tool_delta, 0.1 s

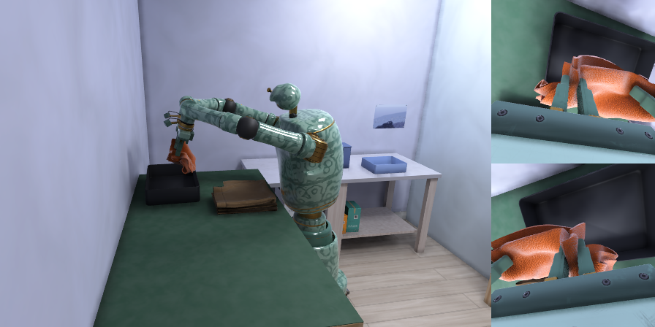R -336 446 1671, -27 94 -20, -21 15 97, 14. L -305 441 1538, -32 94 8, -20 -15 97, 14. Base. Camera 677, 0 30 95, 100 -1 0

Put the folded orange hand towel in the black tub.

R500499499500500500496 L499500499500500500496 B500491500
